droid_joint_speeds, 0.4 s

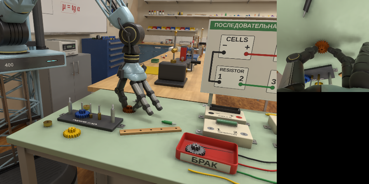R joints -10 41 10 102 -11 39 23, 699 199 851, -1 0 -100, 100 5 -1, 30, tips 0 -28 176, 30 123 159, 0 25 178, -30 121 160. Torso joints 475. Camera 1235 -385 1148, -62 73 -29, 76 65 3

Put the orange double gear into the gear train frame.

[0.00, -0.01, 0.00, 0.00, 0.00, 0.01, 0.00, 0.91, 0.000, 0.008, -0.004, 0.000, -0.024, 0.019, 0.000, -0.017, -0.006, 0.000, -0.024, 0.021, 0.000]
